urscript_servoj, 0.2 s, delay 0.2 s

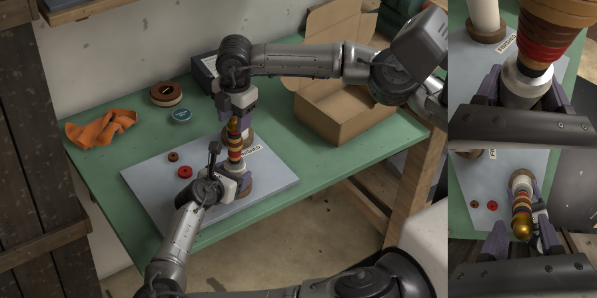R joints 109 -16 -113 39 -56 88 126, 601 135 1039, 0 0 -100, -96 -27 0, 46. L joints 58 47 -74 93 -59 24 -58, 600 135 861, 40 -85 -34, -91 -42 0, 58. Torso joints 486. Base. Camera -318 708 1989, 62 -37 -69, -52 -85 -1
servoj([1.9106, -0.2858, -1.9806, 0.6882, -0.9792, 1.5275, 2.1920]) # right
rq_move(131) # right
servoj([1.0205, 0.8208, -1.2862, 1.6308, -1.0237, 0.4220, -1.0048]) # left
rq_move(97) # left
set_torso([0.486])
set_base([0.000, 0.000, 0.0000])

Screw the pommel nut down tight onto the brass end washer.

servoj([1.9107, -0.2858, -1.9805, 0.6881, -0.9789, 1.5280, 2.1932]) # right
rq_move(105) # right
servoj([1.0185, 0.8206, -1.2827, 1.6287, -1.0199, 0.4271, -1.0101]) # left
rq_move(0) # left
set_base([0.000, 0.000, 0.0001])
